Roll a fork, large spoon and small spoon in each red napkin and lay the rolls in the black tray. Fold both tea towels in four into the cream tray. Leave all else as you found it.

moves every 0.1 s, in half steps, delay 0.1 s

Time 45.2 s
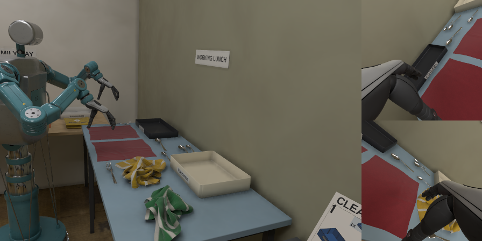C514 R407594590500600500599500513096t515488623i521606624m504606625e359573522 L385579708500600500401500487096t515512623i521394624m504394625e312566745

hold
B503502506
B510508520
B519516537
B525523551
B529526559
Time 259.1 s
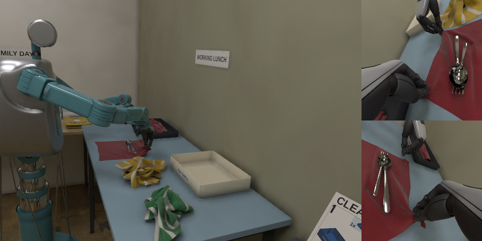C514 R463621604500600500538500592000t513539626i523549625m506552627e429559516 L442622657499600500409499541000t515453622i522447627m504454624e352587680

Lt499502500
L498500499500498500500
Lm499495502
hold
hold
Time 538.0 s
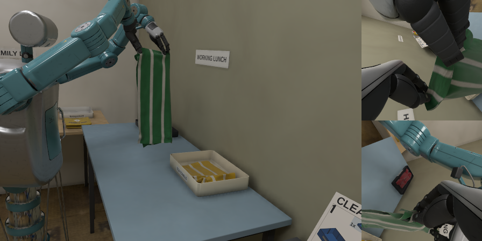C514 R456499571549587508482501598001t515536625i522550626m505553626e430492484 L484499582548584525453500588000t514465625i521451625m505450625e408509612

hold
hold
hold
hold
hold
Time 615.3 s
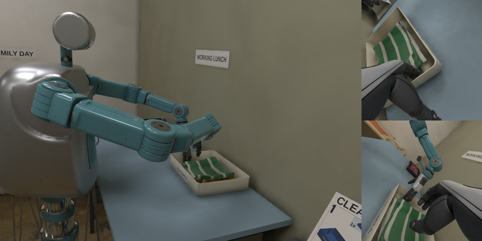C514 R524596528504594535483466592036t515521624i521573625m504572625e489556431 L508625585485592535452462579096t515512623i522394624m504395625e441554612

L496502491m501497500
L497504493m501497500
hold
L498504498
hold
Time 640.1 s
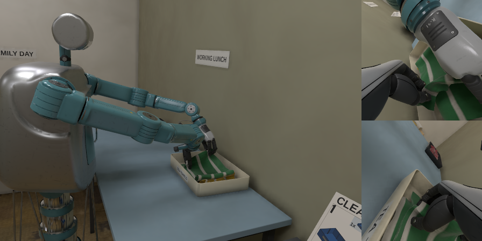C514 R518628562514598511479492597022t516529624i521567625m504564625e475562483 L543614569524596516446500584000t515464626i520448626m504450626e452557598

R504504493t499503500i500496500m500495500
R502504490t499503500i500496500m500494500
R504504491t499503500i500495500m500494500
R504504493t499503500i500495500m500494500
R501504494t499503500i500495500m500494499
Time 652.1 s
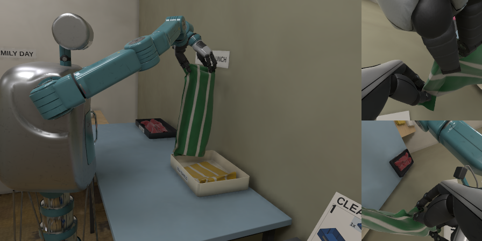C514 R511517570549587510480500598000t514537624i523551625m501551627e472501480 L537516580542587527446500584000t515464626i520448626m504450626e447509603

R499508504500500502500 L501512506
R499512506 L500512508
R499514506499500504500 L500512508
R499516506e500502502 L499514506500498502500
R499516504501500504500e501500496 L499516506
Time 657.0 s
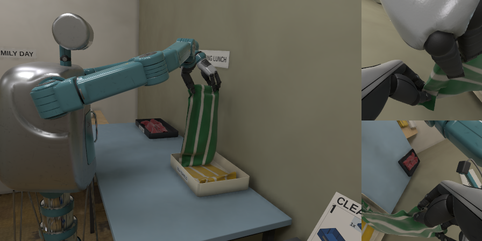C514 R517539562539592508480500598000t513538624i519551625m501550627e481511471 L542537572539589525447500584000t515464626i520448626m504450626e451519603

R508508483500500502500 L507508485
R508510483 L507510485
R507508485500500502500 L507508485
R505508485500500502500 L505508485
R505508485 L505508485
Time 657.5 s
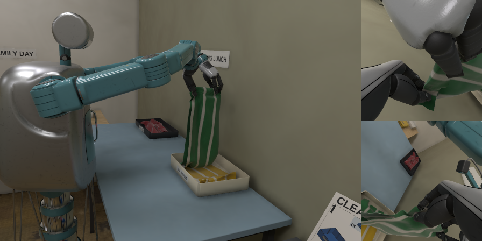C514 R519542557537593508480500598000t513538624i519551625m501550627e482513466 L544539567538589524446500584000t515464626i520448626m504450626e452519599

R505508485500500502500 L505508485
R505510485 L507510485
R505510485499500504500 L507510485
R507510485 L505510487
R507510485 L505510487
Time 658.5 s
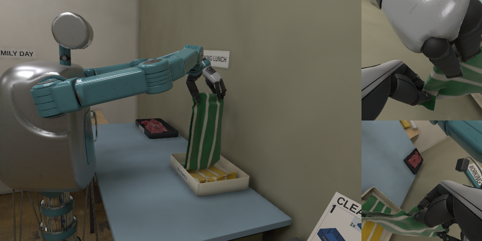C514 R522547550534594507480500598000t513538624i519551625m501550627e484516461 L547544561538589524446500584000t515464626i520448626m504450626e455521595

R501504494 L503504495
R501502496 L501502496
hold
hold
hold
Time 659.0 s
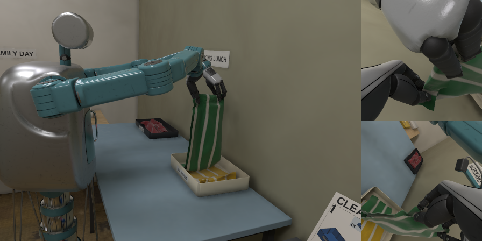C514 R522548549534594507480500598000t513538624i519551625m501550627e485517459 L547545560538589524446500584000t515464626i520448626m504450626e455522594

hold
hold
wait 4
R501500496
R503502495 L500502498
R504504491 L501504496
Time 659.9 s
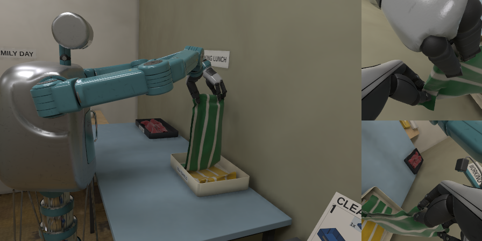C514 R522548549534594507480500598000t513538624i519551625m501550627e485517459 L547545560538589524446500584000t515464626i520448626m504450626e455522594

R505504487500500502500 L501506494
R506504483 L501506494
R506506481 L499506494
R509508479 L499506494
R509508479500500502500 L501508494
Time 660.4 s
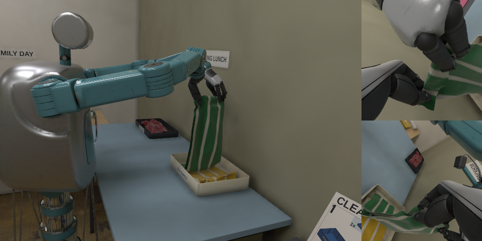C514 R524549544533594507480500598000t513538624i519551625m501550627e486518455 L547546558538589524446500584000t515464626i520448626m504450626e455523594

R508506481 L501508494
R505504485 L501506494
R503502488 L501504496
R502502492
hold
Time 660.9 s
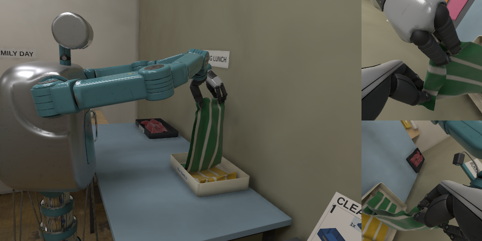C514 R525550541532594507480500598000t513538624i519551625m501551627e486519453 L547548557538589524446500584000t515464626i520448626m504450625e456523594

hold
R500500498
L500500500
hold
B500499500
B502492500
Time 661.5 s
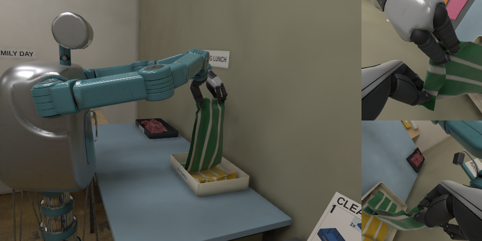C514 R525550540532594507480500598000t513538624i519551625m501551627e486520452 L547548556538589524446500584000t515464626i520448626m504450625e456523593

B506481500
B508475500
B506479500
B502490500
hold
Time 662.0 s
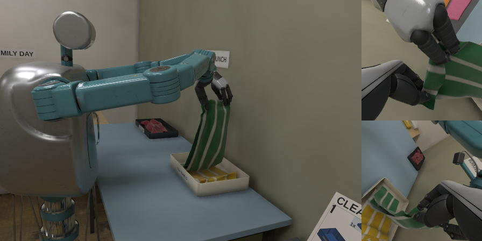C514 R531551531532594507480499598000t513538624i519551625m501551627e491520443 L553548546538589524447500585000t515464626i520448626m504450625e460523585

hold
hold
hold
hold
hold
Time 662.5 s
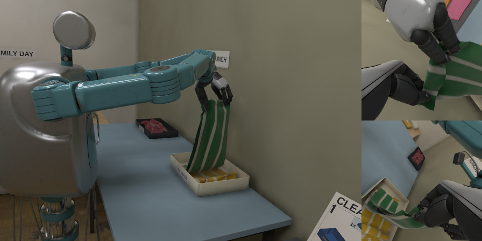C514 R530551532532594507480500598000t513538624i519551625m501551627e491520444 L552548548538589524446500584000t515464626i520448626m504450625e460523585

hold
hold
hold
hold
hold
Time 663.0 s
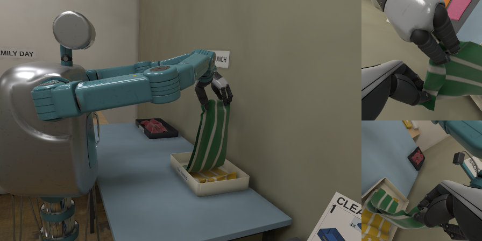C514 R530550532532594507480500598000t513538624i519551625m501551627e491520444 L552548548538589524446500584000t515464626i520448626m504450625e460523585

L500500500
hold
hold
hold
hold
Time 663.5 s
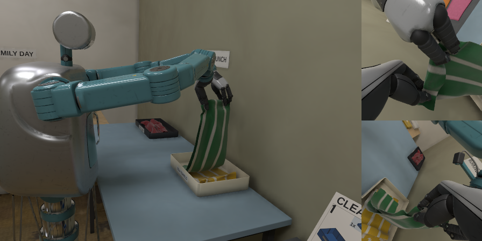C514 R530550532532594507480500598000t513538624i519551625m501551627e491520444 L552548548538589524446500584000t515464626i520448626m504450625e460523585

hold
hold
hold
hold
hold
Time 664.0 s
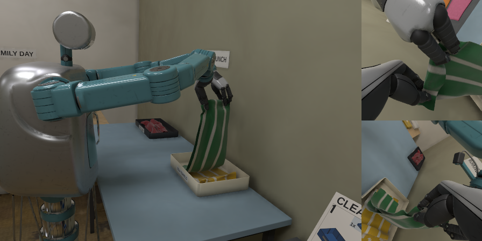C514 R530550532532594507480500598000t513538624i519551625m501551627e491520444 L552548548538589524446500584000t515464626i520448626m504450625e460523585

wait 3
R500504498 L501504496
R501508494 L504508493
R502514492500500502500 L505512489
R502518490 L505516485
R505522487499500504500 L506520481
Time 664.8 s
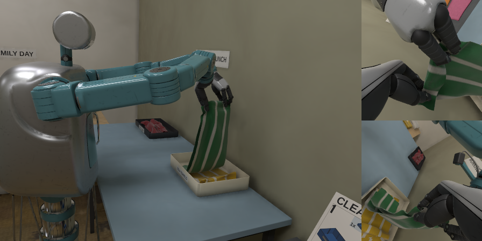C514 R530553531532595507480500598000t513538624i519551625m501550627e491521442 L553550546538589524446500584000t515464626i520448626m504450625e461525584

R505524485 L509524477
R506526483499500504500 L509524477
R506528483 L509526475
R506526483500500502500 L509526477
R506526483500500502500 L509526477
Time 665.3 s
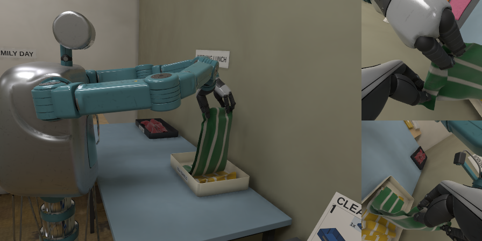C514 R531559527529595506480500598000t513538624i519551625m501550627e492526439 L555556540538589524446500584000t515464626i520448626m504450625e463528579

R506526483 L509526475
R506526483 L509526477
R506528483500500502500 L509526477
R506528481 L509526477
R506526483 L509526477
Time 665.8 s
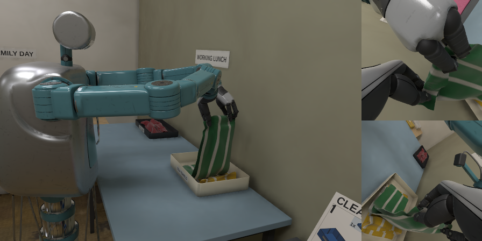C514 R533566523528596506480500598000t513538624i519551625m501550627e492529436 L557562535538589524446500584000t515464626i520448626m504450625e464530574

R508526483 L509526479
R508526483e499506485 L509526477
R508526481500500502500 L509528479
R508524481 L507528477
R509524479 L507528477e504502472
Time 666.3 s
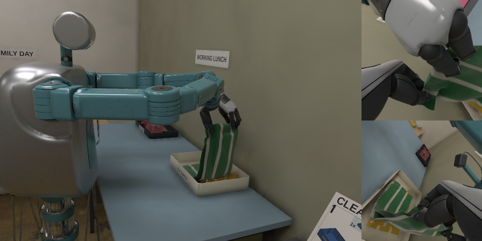C514 R535573517527596506480500598000t513538624i519551625m501550627e492533432 L560570529538589524446500584000t515464626i520448626m504450625e466534566

R506524481 L509528479e503498468
R506524481500500502500 L511524480
R508528483 L508528481
R507530487 L507532485
R504530493 L505532489
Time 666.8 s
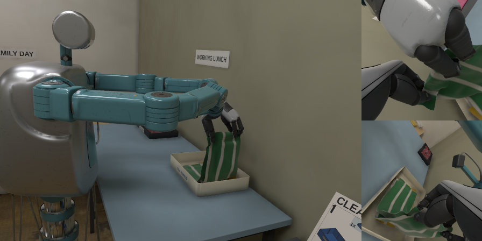C514 R537580513526596506480500598000t513538624i519551625m501550627e491537429 L562578523538589524447500584000t515464626i520448626m504450625e466536558

R501530496 L502534492
R500526498 L500530498
R500524498 L502526498
R500518498 L500520498
R500512500 L500514498
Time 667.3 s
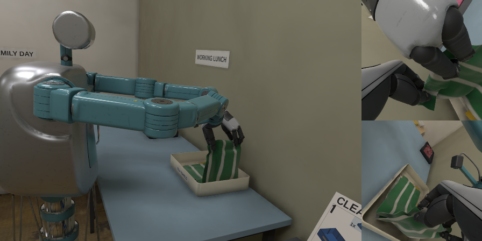C514 R537587512526596506480500598000t513538624i519551625m501550627e491540429 L562585522538589524446500584000t515464626i520448626m504450625e466539555

hold
hold
R500500500
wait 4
R499502504 L497502503
R496504507500500502500 L496504507
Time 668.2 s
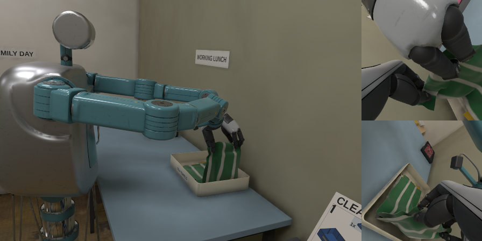C514 R537588512526596506480500598000t513538624i519551625m501550627e491541429 L562587522538589524446500584000t515464626i520448626m504450625e466540555

R495506511 L495508513500500502500
R495508515 L494508517
R492512519 L491510521498500502500
R491514525500500502500 L491514525497500503500
R490514526 L490516526
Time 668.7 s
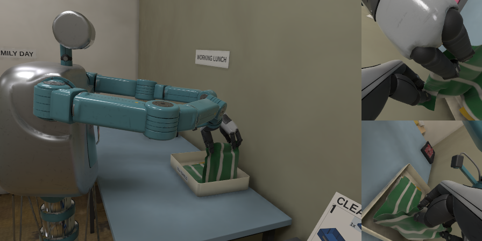C514 R536590515525597505480500598000t513538624i519551625m501550627e491542431 L561588525538590524446500584000t515464626i520448626m504450625e466542562

R490514526 L490516526499500504500
R489514524 L490516526499500504500
R489514524500500502500 L489516524497500503500
R491516523 L489518524
R491516525500500502500 L491518525498500502500
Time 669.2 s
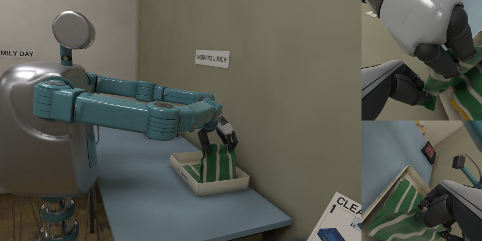C514 R533595522523597505480500598000t513538624i519551625m501550627e492544437 L558593533535591522446500584000t515464626i520448626m504450625e464545571

R489516524e502500519 L491518523e494504525
R489516522500500502500 L491518521499500504500
R491516523 L491518523499500504500
R491520523 L489522522
R491520523 L491522523498500502500
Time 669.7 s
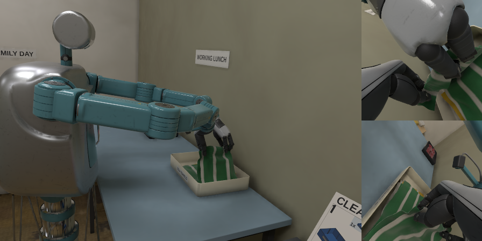C514 R530599528522597505480500598000t513538624i519551625m501550627e492545442 L555598538532592521446500584000t515464626i520448626m504450625e463546576

R489520520500500502500 L491522523
R489520520 L491522521499500504500
R491520521 L491522521499500504500
R491520521 L491522521
R491520521500500502500 L491522521498500502500
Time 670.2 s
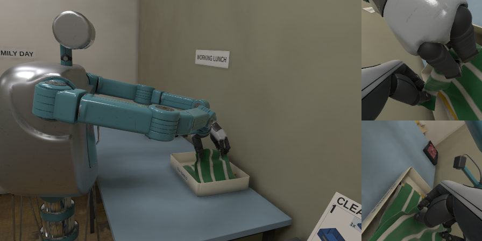C514 R528604533521598504480500598000t513538624i519551625m501550627e491548447 L553603544531593520446500584000t515464626i520448626m504450625e461550580

R491520521 L492522519
R492520519500500502500 L492522519
R492518517 L492520517500500502500
R493516513 L493516513
R494512509 L495512511
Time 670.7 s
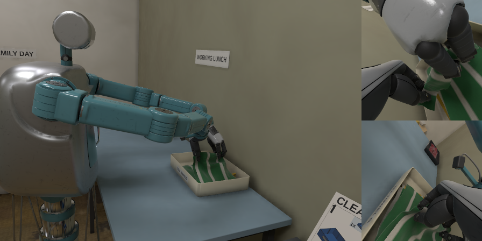C514 R526609538519598504480500598000t513538624i519551625m501550627e490551452 L551609549529594519446500584000t515464626i520448626m504450625e459553584

R496508507500500502500 L496510507
R499504504
hold
R500500500 L500500500
hold
hold
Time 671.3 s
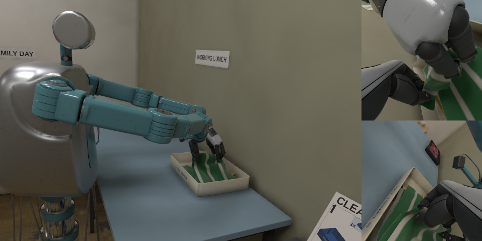C514 R525611540518598504480500598000t513538624i519551625m501550627e489552454 L550611550529594519446500584000t515464626i520448626m504450625e458554585

R500502502 L500502502
R497504503 L499504504
R495506505 L497506505498500502500
R494506507502500502500 L494506507
R494508509 L492510508499500504500
R494512511 L492512510499500504500
